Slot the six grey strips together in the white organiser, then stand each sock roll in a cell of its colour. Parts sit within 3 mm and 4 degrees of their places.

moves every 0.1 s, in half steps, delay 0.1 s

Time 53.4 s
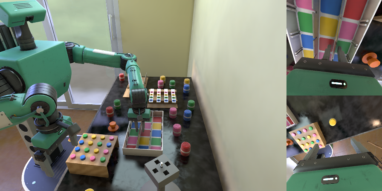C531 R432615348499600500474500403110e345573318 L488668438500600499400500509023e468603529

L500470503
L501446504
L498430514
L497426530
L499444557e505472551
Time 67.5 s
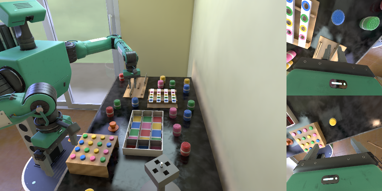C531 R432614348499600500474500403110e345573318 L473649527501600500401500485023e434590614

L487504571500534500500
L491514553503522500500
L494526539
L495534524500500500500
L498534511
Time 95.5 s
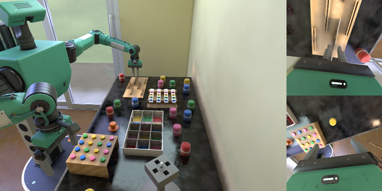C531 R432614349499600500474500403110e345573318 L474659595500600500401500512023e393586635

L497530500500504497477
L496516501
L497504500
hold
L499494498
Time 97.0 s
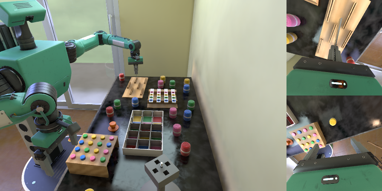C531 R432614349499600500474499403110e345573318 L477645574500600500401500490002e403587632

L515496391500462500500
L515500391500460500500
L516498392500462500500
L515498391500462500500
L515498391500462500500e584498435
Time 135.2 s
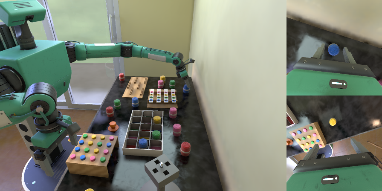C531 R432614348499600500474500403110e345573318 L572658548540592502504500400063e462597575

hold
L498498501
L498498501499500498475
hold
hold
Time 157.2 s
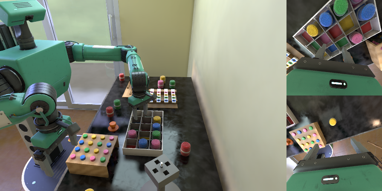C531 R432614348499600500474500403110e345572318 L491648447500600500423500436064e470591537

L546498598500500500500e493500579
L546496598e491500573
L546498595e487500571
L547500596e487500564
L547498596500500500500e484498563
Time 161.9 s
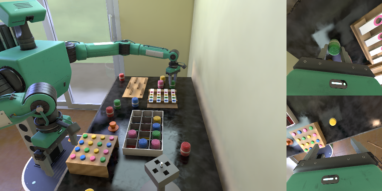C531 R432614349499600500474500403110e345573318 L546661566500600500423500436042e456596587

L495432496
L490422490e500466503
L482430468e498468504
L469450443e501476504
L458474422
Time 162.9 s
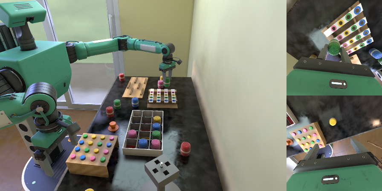C531 R432614349499600500474500403110e345574318 L532642536501600500423501436042e455588589

L448498404
L449500406
L449500406
L449502406e522502455
L449504406e523502449
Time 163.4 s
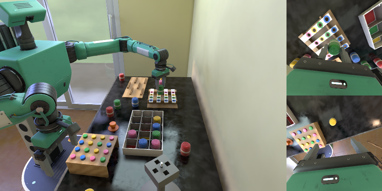C531 R432614348499600500474500403110e345573318 L519643509501600500423501436042e460588582

L451504405e523500444
L449508406
L450510407
L453512411
L455514414
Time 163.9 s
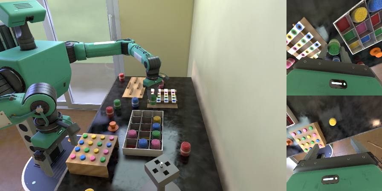C531 R432614348499600500474500403110e345573318 L506645482500600500423500436042e465589567

L462512426500500500500
L471510447e509502454
L483506473
L493500490
hold
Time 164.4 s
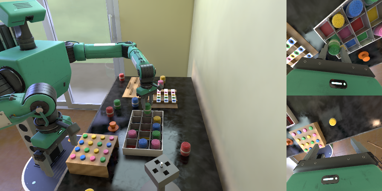C531 R432614348499600500474500403110e345573318 L499648467500600500423500436042e468590554

hold
hold
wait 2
L499498506
hold
hold
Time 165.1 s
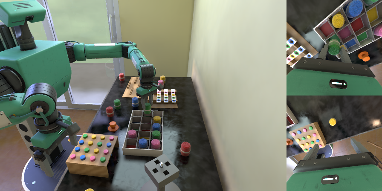C531 R432614348499600500474500403110e345573318 L499648467500600500423500436042e468591554

hold
L500518503
L500538503
L497548502
L497544502
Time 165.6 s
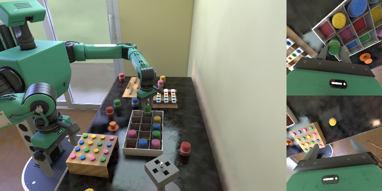C531 R432614348499600500474500403110e345573318 L499654467500600500423500436042e468593554

L498534504
L500520503
L498508501
L498502501
hold
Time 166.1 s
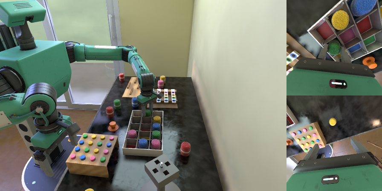C531 R432614348499600500474500403110e345573318 L499660468500600500423500436042e468597554

hold
L498500501500500500511
hold
hold
hold
L498486504
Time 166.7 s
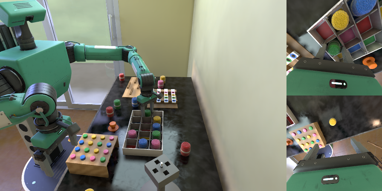C531 R432614348499600500474500403110e345573318 L499661467500600500423500436053e468597554

L496464508
L491454519500500500510
L483458534e496474532
L470472554
L459486574
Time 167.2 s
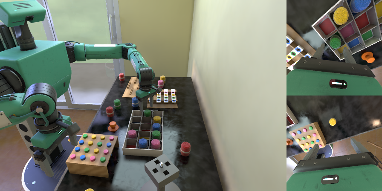C531 R432614348499600500474500403110e345573318 L497653471500600500423500436063e467593559

L454498587
L452502591
L451504590
L453508586
L461512573500500503500
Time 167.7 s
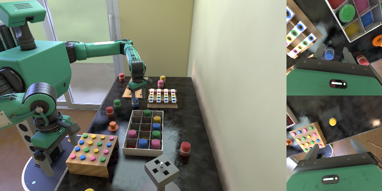C531 R432614348499600500474500403110e345573318 L484652493501600500423501436063e459593582

L471510553e473498544
L484506529
L494502512
hold
hold
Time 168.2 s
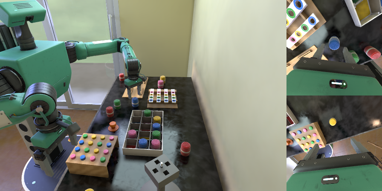C531 R432614348499600500474500403110e345573318 L478654505500600500423500436063e452593594

hold
hold
hold
L497500500
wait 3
L500514500
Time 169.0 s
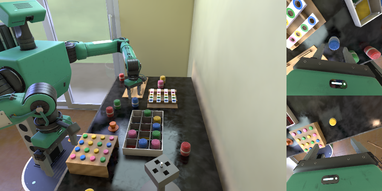C531 R432614348499600500474500403110e345573318 L478654505500600500423500436063e452593594

L502530499
L502534499
L502526499
L500514500
hold
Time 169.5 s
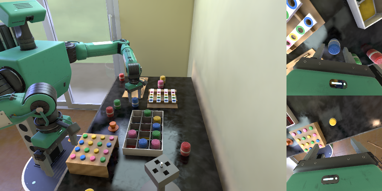C531 R432614348499600500474500403110e345573318 L478661505499600500423500436063e453596593

hold
L498498501499500498475
hold
L498500501500500500500
hold
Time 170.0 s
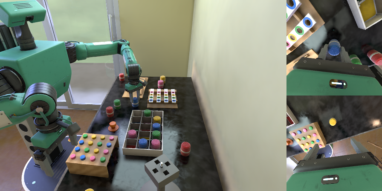C531 R432614348499600500474500403110e345573318 L478661505500600500423500436042e453596593

L498494501
L500474503500500500495
L498448501
L497432490
L498428474e519468472
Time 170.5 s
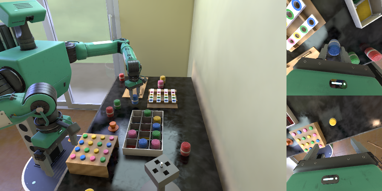C531 R432614348499600500474500403110e345573318 L478654504500600500423500436042e453594593

L502448444
L505474418
L506490402
L505496398
L504502396e535502398
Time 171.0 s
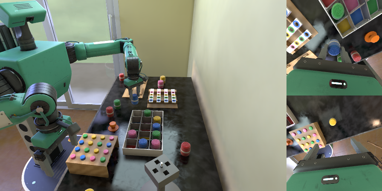C531 R432614348499600500474500403110e345574318 L480645484499600500423500436042e461590578

L505504400e529498400
Re506500501 L504508406
L504510416
L504508433499500498500
L501512457
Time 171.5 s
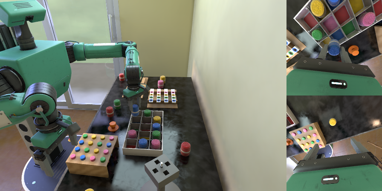C531 R432614348499600500474500403110e345573318 L482647458499600500423500436042e469589551

L500504480
hold
hold
hold
hold
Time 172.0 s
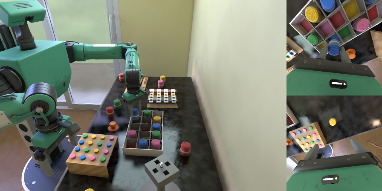C531 R432614348499600500474500403110e345573318 L482648454500600500423500436042e470590545

L500518503
L501538502
L500546500
L499544498
L500532500
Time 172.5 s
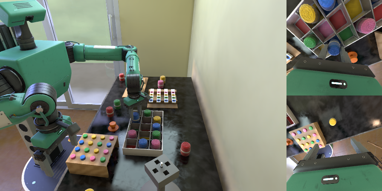C531 R432614348499600500474500403110e345573318 L482656454500600500423500436042e469594545

L498520501
L498508501
hold
hold
L500498503500500500511
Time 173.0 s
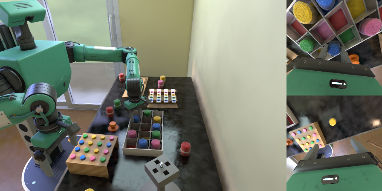C531 R432614348499600500474500403110e345573318 L482660453500600500423500436042e469597544

hold
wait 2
L498496501
L495478504
L492460506500500500510
L481454514
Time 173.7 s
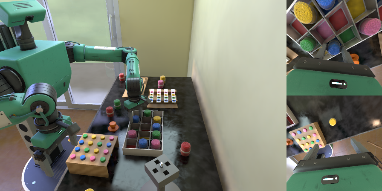C531 R432614348499600500474500403110e345573318 L482659454500600500423500436053e469597545

L465462523
L446478534
L433490544e495494538
L423496551e494494546
L417498553
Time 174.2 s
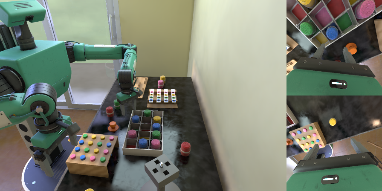C531 R432614348499600500474500403110e345573318 L471651460500600500423500436063e469593552

L414502555
L417504553
L420510550
L430512546
L447512536
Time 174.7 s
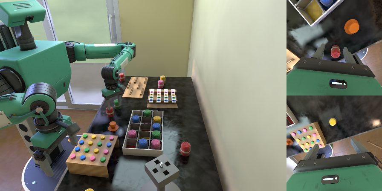C531 R432614348499600500474500403110e345573318 L450651472500600500423500436063e466594564

L463508524
L481504511
hold
hold
L500498503
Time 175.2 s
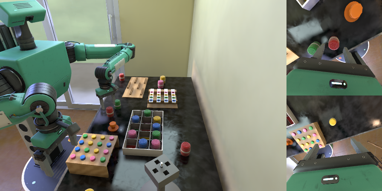C531 R432614348499600500474500403110e345573318 L440654479500600500423500436063e465596567

hold
hold
L500514500
L503530500e499510498
L503534500
L503528500
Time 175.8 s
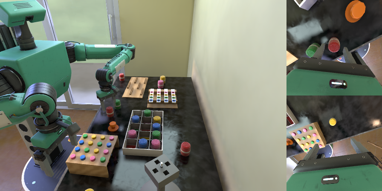C531 R432614348499600500474500403110e345573318 L440658479500600500423500436063e465597567

L501516502
L498504501
hold
L498498501500500500475
hold
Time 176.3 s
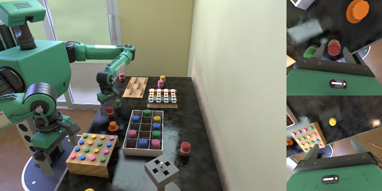C531 R432614348499600500474500403110e345573318 L441661478500600500423500436063e465600567

hold
hold
L500484503
L500460503500500500495
L498436501
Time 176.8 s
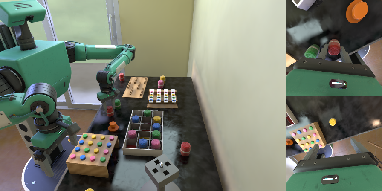C531 R432614348499600500474500403110e345573318 L441659479500600500423500436043e465599567

L500422500
L511422492
L531432475
L554452459
L572476446e511482457
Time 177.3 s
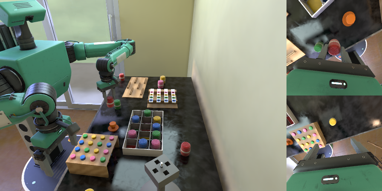C531 R432614348499600500474500403110e345573318 L446640475500600500423500436043e466589565

L580494440499500498500e511490450
L583498437
L584500435
L582502436
L585504436
